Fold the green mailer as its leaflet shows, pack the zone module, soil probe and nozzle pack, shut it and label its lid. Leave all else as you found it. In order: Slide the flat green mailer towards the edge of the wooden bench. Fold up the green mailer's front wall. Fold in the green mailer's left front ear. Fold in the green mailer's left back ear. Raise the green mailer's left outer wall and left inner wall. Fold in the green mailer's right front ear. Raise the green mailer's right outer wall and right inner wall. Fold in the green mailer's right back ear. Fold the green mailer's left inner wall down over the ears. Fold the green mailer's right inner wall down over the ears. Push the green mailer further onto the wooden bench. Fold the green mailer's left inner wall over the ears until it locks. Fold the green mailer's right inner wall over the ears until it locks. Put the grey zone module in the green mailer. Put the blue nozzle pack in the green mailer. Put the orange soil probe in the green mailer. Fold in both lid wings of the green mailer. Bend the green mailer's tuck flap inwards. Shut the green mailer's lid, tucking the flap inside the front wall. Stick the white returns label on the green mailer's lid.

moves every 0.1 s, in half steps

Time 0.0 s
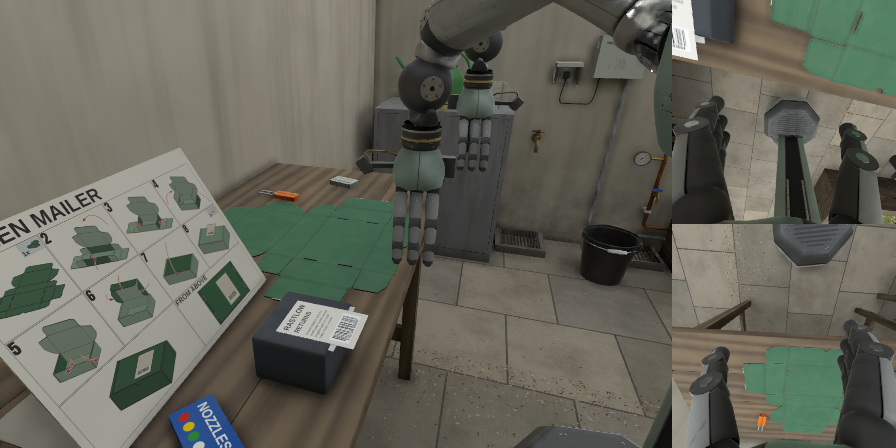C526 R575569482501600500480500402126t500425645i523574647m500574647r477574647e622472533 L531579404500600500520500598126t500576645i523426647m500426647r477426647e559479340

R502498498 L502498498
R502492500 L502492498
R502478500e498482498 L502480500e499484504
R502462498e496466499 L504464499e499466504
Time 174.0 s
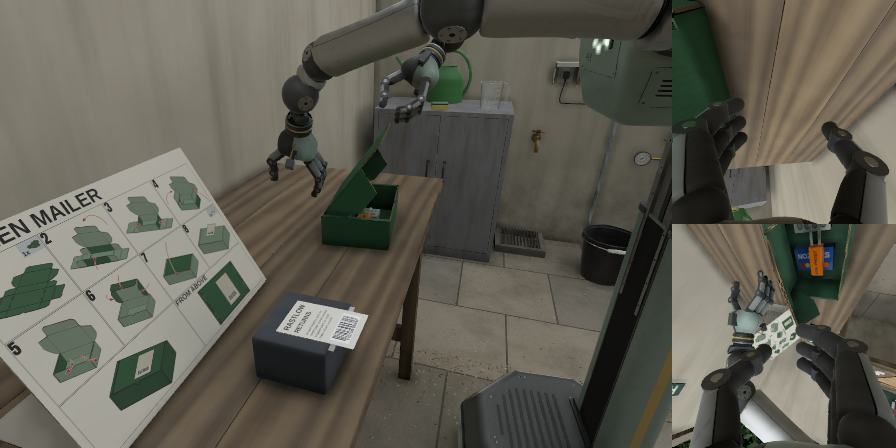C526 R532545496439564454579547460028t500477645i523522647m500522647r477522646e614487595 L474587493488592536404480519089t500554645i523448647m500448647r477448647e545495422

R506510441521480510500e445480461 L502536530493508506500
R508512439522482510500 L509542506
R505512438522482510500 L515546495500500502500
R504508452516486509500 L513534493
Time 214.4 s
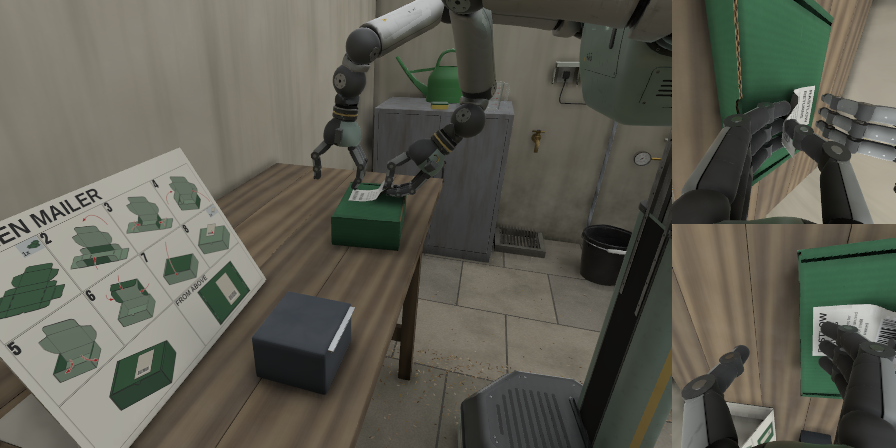C526 R499588500488599502597512478082t500449645i523549647m500549647r477550647e571489530 L533592493430571508431429515000t500508645i523498646m500495648r477498645e556485450

R498532500498500490500 L502500498t500475485i500512493m500519490r500513494
R500526500499500494500 Lr500510495
R502520500 Lt500479487i500506497m500521489
R504516499 Lt500481489i500502500m500524488
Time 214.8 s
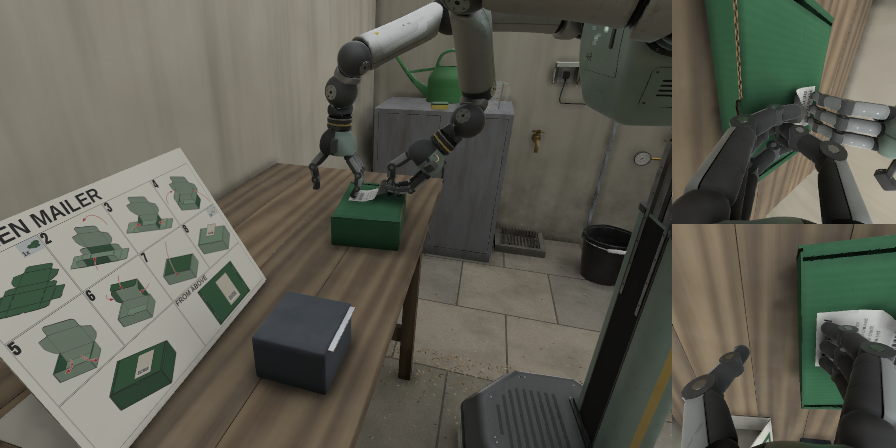C526 R498594501493600501597507478083t500449645i523550646m500550647r477550647e570494524 L533592493430571508431429515000t500502642i523509639m500492648r477509640e556485450

R506518499 Lt500483490m500525487
R504516499 Lm500526486
R506506499 Li500501500
R510494498
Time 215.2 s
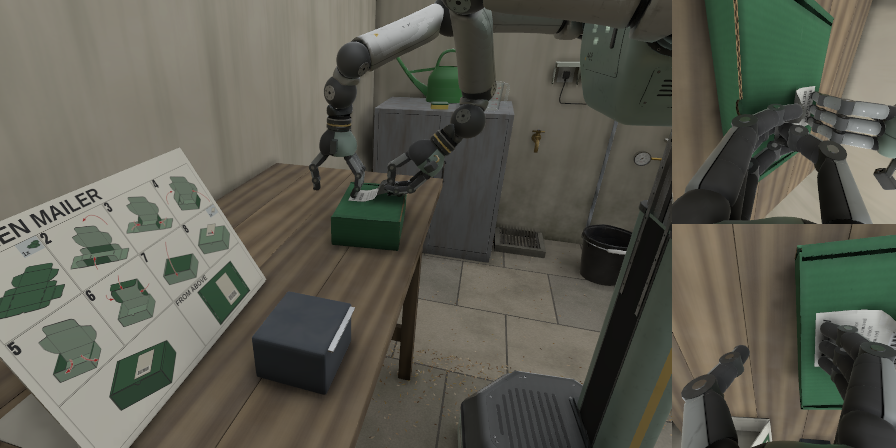C526 R499594500495600501597505478082t500449645i523549646m500549646r477549646e570495523 L533592493429570508431429515000t500502642i523510640m500492648r477510640e556485450

R518492496501500504500
R524492497m500501500
R522500495
R512510498 Lt500484491m500528485
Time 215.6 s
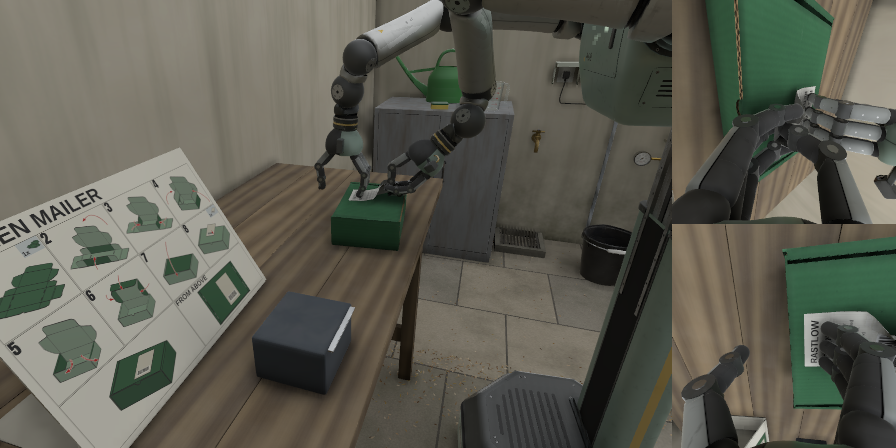C526 R502594500493600501597507478083t500449645i523550647m500550647r477550647e570492529 L533592493430571508431429515000t500502642i523511640m500491648r477510640e556485450

R506516499
R506522499
R506522499
Lt500488493m500520490
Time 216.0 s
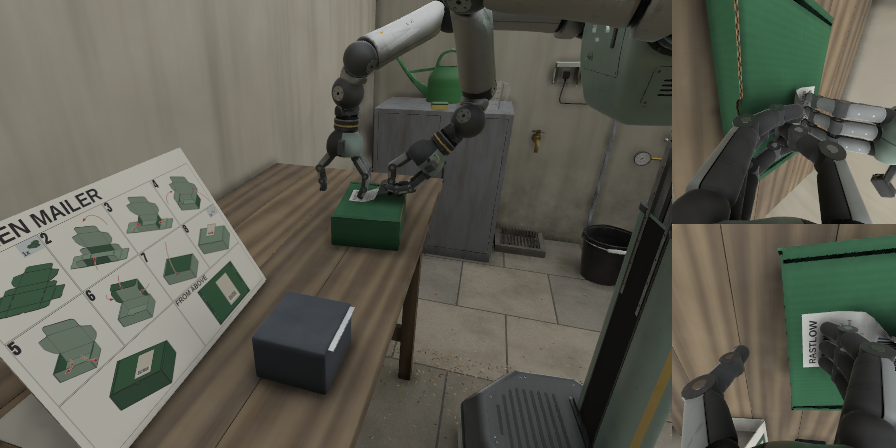C526 R503594500495600501597506478082t500449645i523548646m500548646r477549646e570493528 L533592493430570508431429515000t500502642i523511640m500492649r477510640e556485450

L500496500t500496498m500508497
Ri500502501 L496492501t500501500m500499500
Rm500502501 L494492501i500499500r500499500
L494492501t500501500i500498500r500498500
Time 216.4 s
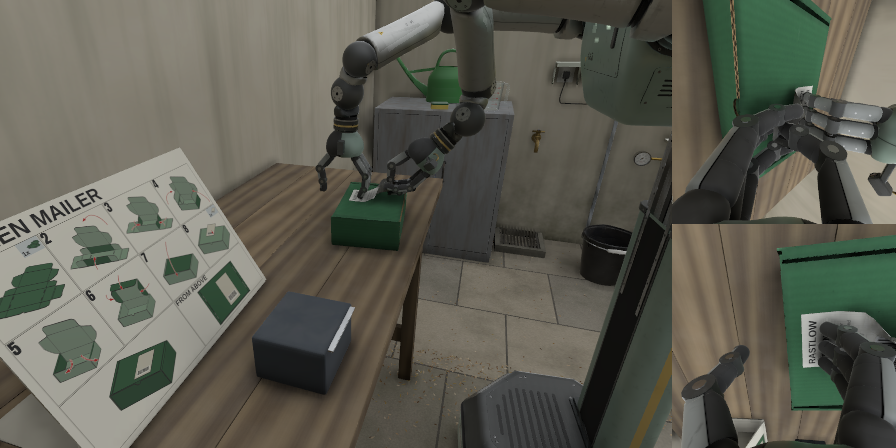C526 R503594500495600501597505478081t500449645i523548646m500548646r477549646e570494527 L533591493430571508431429515000t500503643i523511640m500490649r477510640e556484449

Ri500503501m500503501 L494492501t500502500m500500499
L496494501t500504500i500496500m500498499r500496500
Rm500504501 L498496500t500510501i500488503m500495498r500488503
Ri500504502 Lt500515502i500482505m500492498r500482505
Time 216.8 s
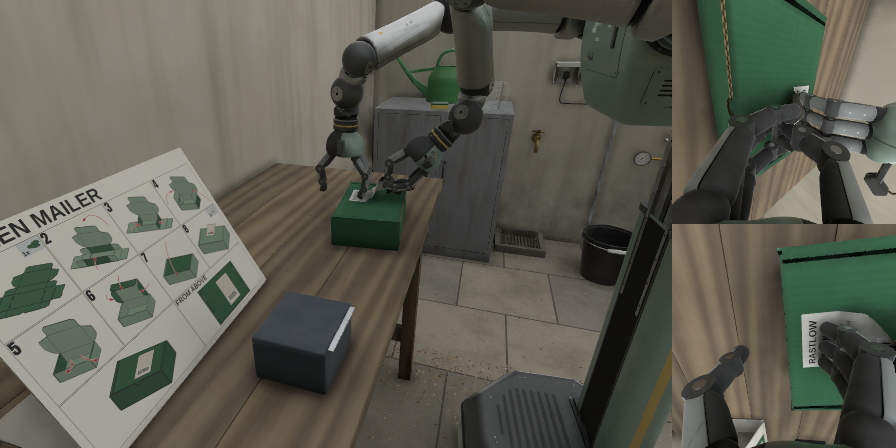C526 R503594500495600501597505478082t500449645i523548646m500548646r477549646e570494527 L532590493430571508431429515002t500507643i523506640m500487648r477505640e556483448

Rr500502501 Lt500511502i500481505r500482506
Rm500504501 Lt500506501i500486504m500496498r500487504
Ri500504501r500500501 Lr500492502
Rr500499500 Li500496501m500500499
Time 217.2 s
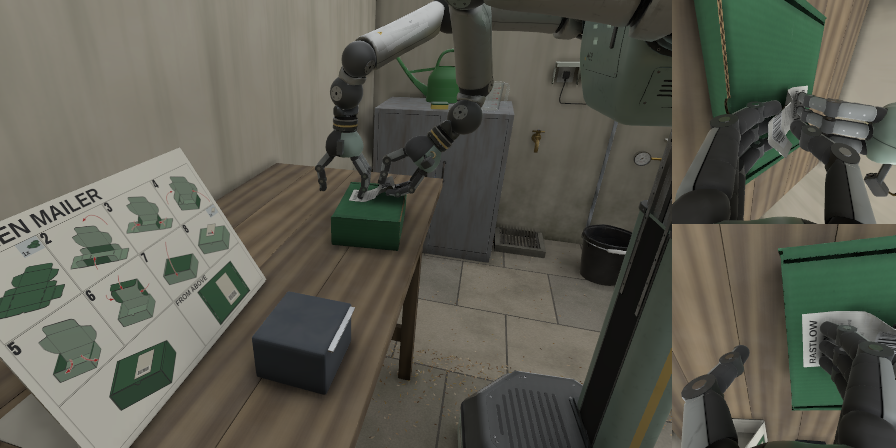C526 R503594500496600501597505478082t500449645i523549647m500549647r477550647e570493527 L531590493429570508431429515017t500517644i523487646m500482646r477487646e556483448

Rm500504500 Lt500502501i500496501m500499500r500496501
Ri500504501 L508498498
Rm500505500 L512498498i500498500m500500499
Ri500505501 L516498497t500501500m500501499
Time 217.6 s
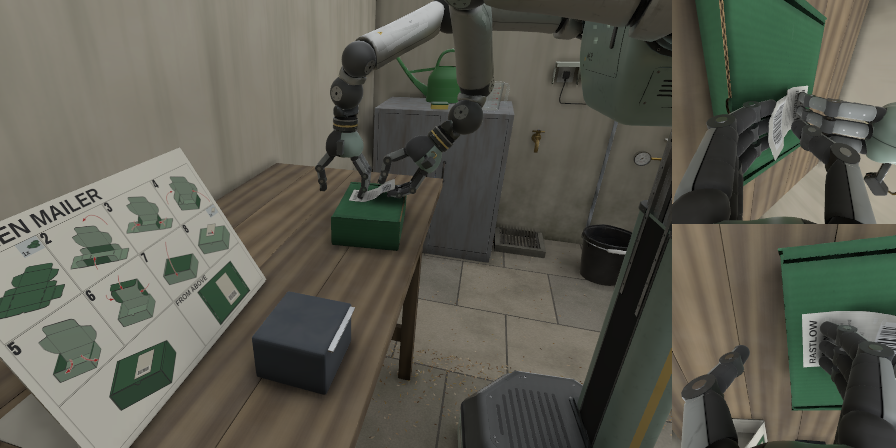C526 R503594500496600501597505478082t500449645i523549647m500549647r477550647e570493527 L532590493429570508431429515019t500518645i523484647m500481646r477484647e556483449

Ri500505500 L518496496e506494507
L516496497m500501500
Ri500500501m500499500 L514498499
Ri500498501r500497500 L512498498m500501500
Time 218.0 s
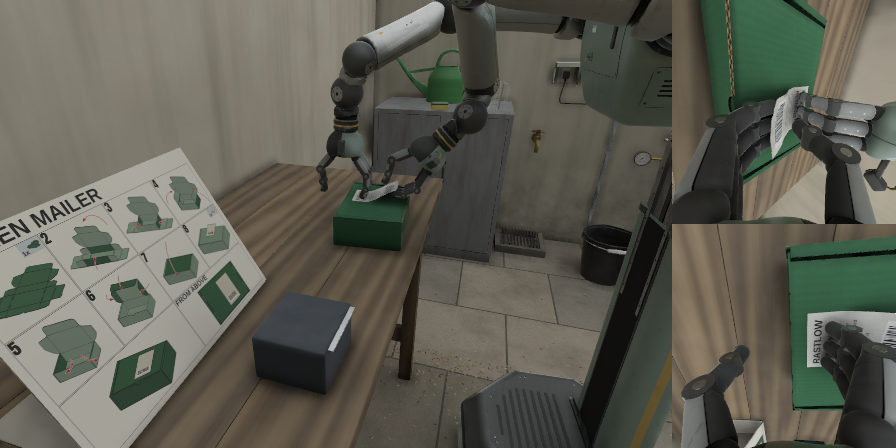C526 R503594500496600501597504478087t500449645i523554646m500554646r477552646e570494527 L534590492429570508431429515019t500519645i523483646m500482647r477484647e557483450

Ri500497501m500497501r500496500
Ri500496501m500496501r500495500
Ri500495501m500496501r500495500
Ri500495501m500495501 L504498499
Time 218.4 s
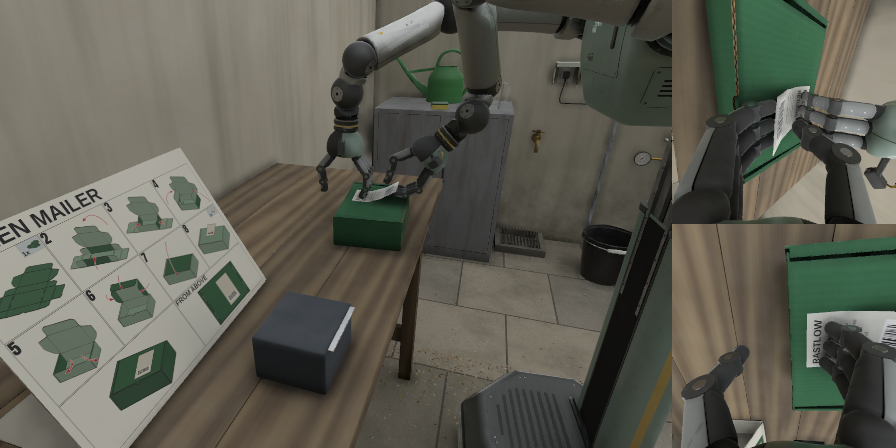C526 R504594500496600501597504478086t500450645i523553646m500553646r477550646e570494527 L535590492430570508431429515018t500519645i523483646m500483646r477484647e557482450

R496520499i500495501m500495501r500497501 L506500499
R494520501i500494501m500494501 L512500498
R492520502 L516502497
R492520502i500493502m500493501 L513502495
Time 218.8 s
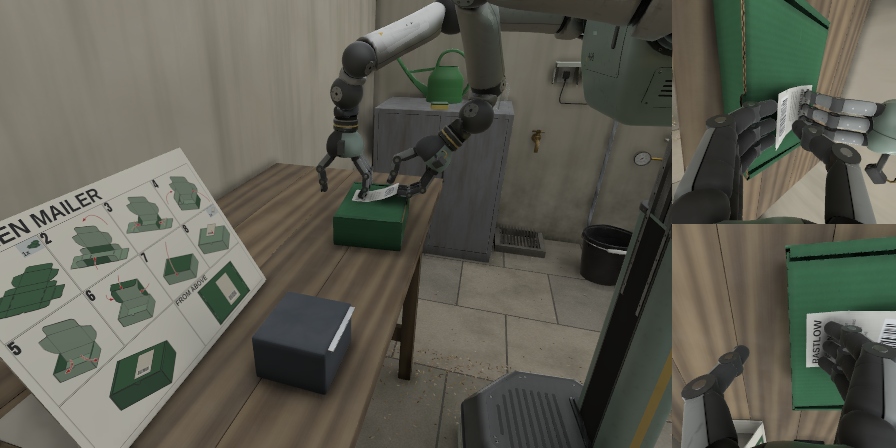C526 R503594500497600501597503478086t500449645i523553646m500553646r477549646e570494526 L538590492430571508431429515018t500519645i523483646m500483646r477484647e558483451

R492518502i500492502m500492501 L507500496
Ri500491502m500491501
Ri500489501
Ri500488501m500491501
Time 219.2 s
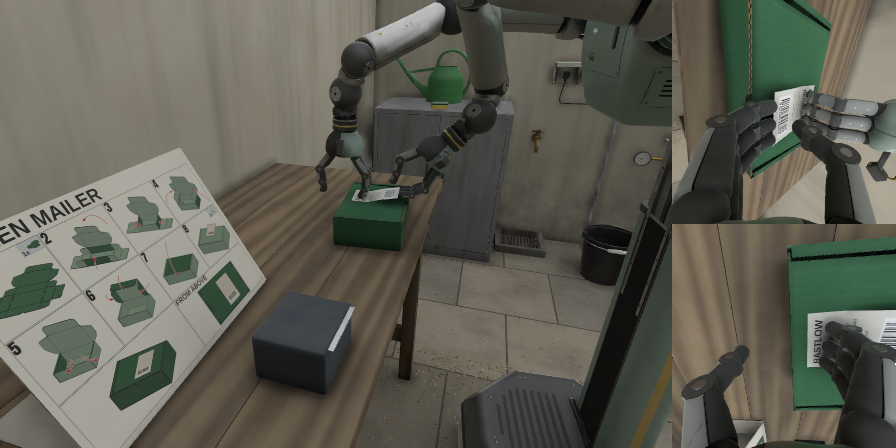C526 R503594500497600501597503478085t500449645i523554647m500552647r477550647e570494525 L539590491430571508431429515018t500519645i523483646m500483646r477484647e558483452

Rm500490501
Ri500487501
Ri500486501 L498502500
Rm500489501
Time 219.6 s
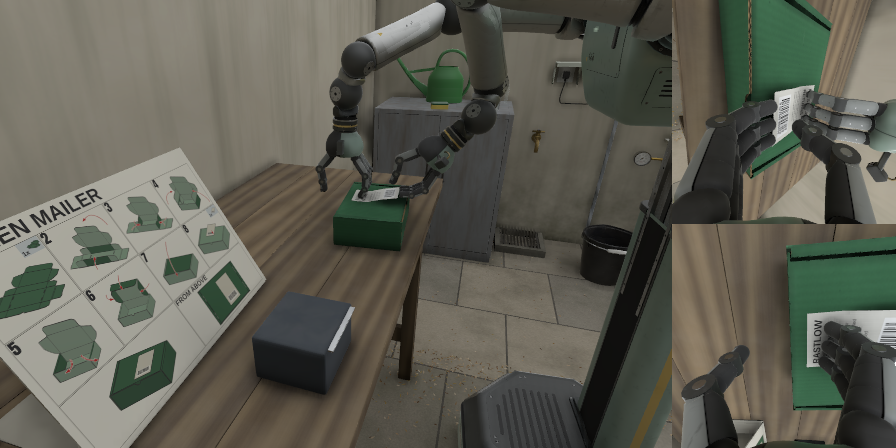C526 R503594500497600501597503478085t500449645i523553646m500552647r477549647e570495525 L539590492430571508431429515018t500519645i523483646m500483646r477483647e558483452

Ri500486501
Ri500485501
Rm500489500
Ri500485500m500488500
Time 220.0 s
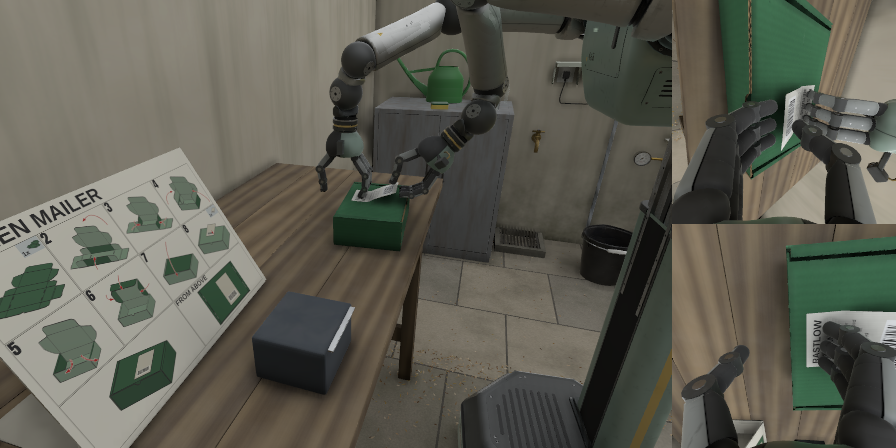C526 R503594500497600501597503477082t500449645i523552647m500548646r477549647e570495525 L539590492430571508431429515018t500519645i523483646m500483646r477483647e558483452

hold
Ri500485500m500493500 L505500497
R498518500502500510500 L520500488500502500500
R502516500502502510500i500490501m500495501 L530500475t500499500m500501500
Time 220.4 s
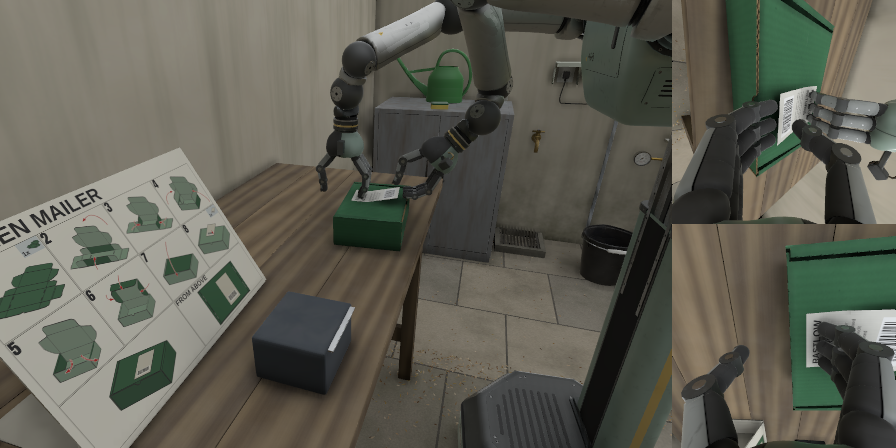C526 R503594500496600501597504477079t500449645i523545646m500545646r477549646e570494526 L541590490430571509431429516018t500519645i523483646m500483646r477483647e558483452

R504514499502502510500i500492501 L526504460502504500500i500501500r500501500
R503514497502502510500i500494501m500498501r500499501 L520510451506508499500
Ri500496501m500500501 L517512445506508499500
R500516498i500498502m500502501r500501501 L516516450506506499500
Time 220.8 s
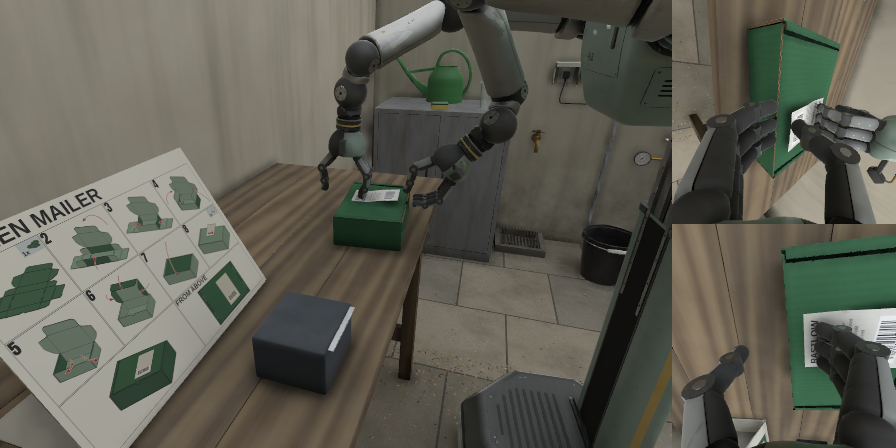C526 R504594500494600502597506476077t500449645i523543647m500543647r477547647e570493529 L546592479431571515431429517016t500518645i523484646m500484646r477484647e556484449

Ri500499502m500503501 L513528463504506499500
Ri500500501m500504501r500502500 L508538478
Ri500501501m500505500 L504546491
Ri500502501m500505500r500502500 L502546498
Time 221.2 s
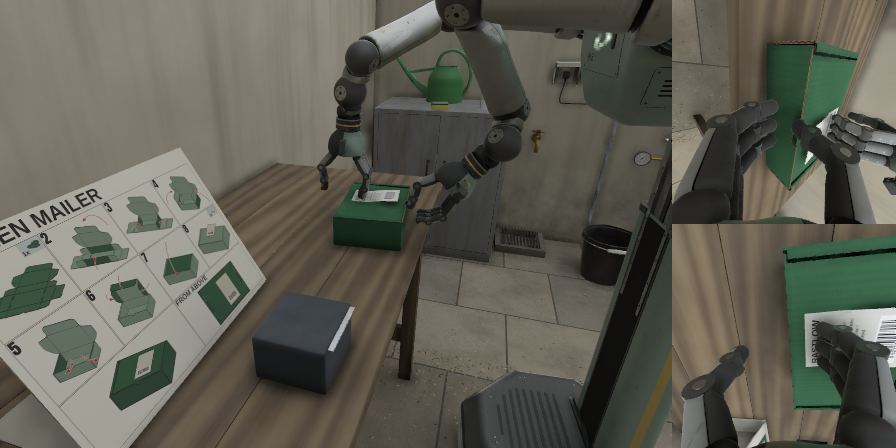C526 R504594500494600502597507476078t500449645i523544647m500544647r477548647e570493529 L547600475431571517432429517016t500518645i523484646m500484646r477484647e555491449

Ri500503501m500506500r500502500 L494534501
R509518496i500504501m500507500 L492522502e490522484
R523516493i500505501m500507500r500502500
R535516491499500506500i500507500m500507500 L498502498
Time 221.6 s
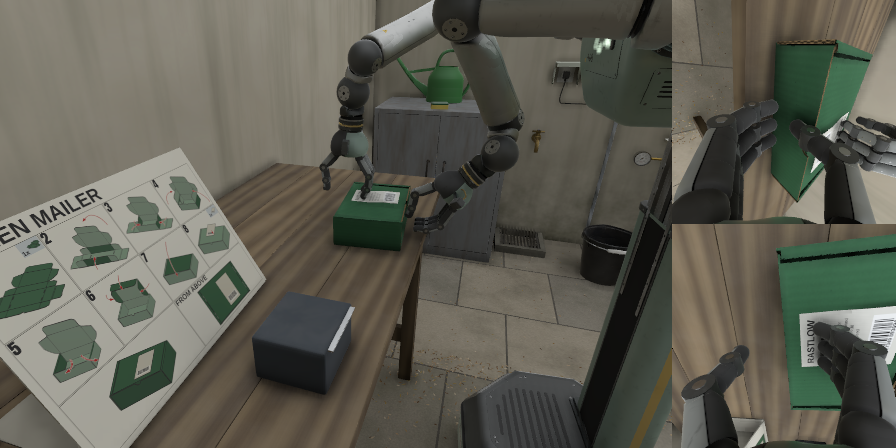C526 R506594499493600502597507476081t500449645i523541647m500548647r477548647e570492531 L546605476431571517432429517014t500516644i523484646m500484646r477484647e554496448

R541516489i500511500 Lt500503501
R541516489i500513500m500506500
R543514489501500504500i500512500r500504500
R545516489i500513500m500509500 Lt500504501
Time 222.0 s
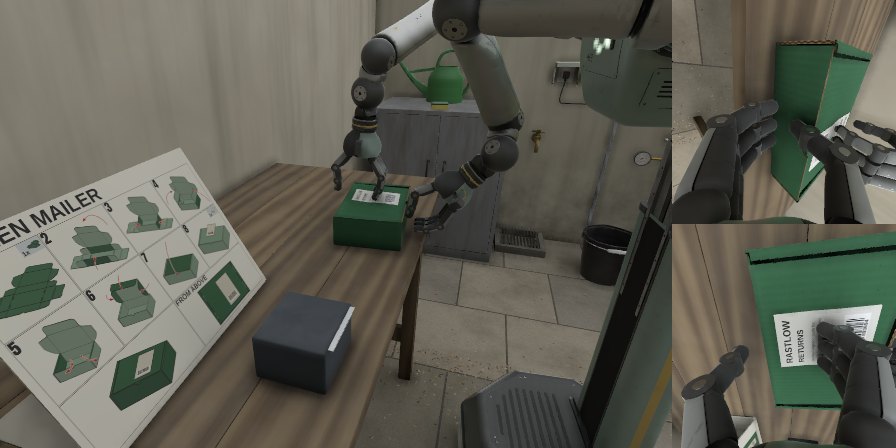C526 R513594497491600502597509476082t500449645i523546647m500549647r477549647e572490537 L546605475431571517432429517014t500515644i523484646m500484646r477484647e554496448

R543514491501500504500i500513500r500504500 Lt500505502
R541512491501500504500
R539512492i500511500 L498498500t500505502
R539510492501500504500i500510499 Lt500506502
